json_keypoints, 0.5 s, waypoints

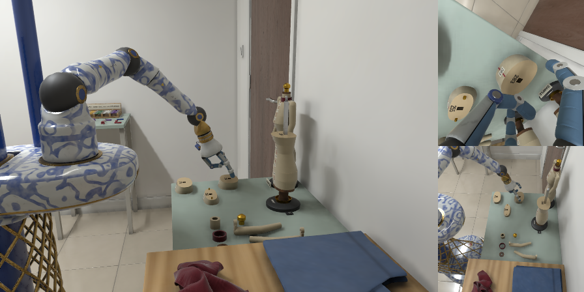R 519 376 57, 36 0 -93, 93 0 36, 100, tips 0 28 101, 63 36 146, -63 36 146. Base. Camera 331 -967 533, 13 96 -26, 99 -14 -2
{"arm": {"points": [476.1, 375.2, 168.8, 463.1, 375.9, 35.4, 575.0, 375.6, 78.2], "thumb": [0.0, 28.1, 101.1], "index": [63.2, 36.0, 146.4], "middle": [-63.3, 36.2, 146.4]}, "base": [0.0, 0.0, 0.000]}

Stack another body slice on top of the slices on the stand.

{"arm": {"points": [477.2, 374.3, 160.7, 464.2, 375.0, 27.3, 575.9, 374.7, 70.0], "thumb": [0.0, 27.1, 98.6], "index": [63.9, 36.3, 146.4], "middle": [-64.0, 36.3, 146.4]}, "base": [0.0, 0.1, 0.000]}
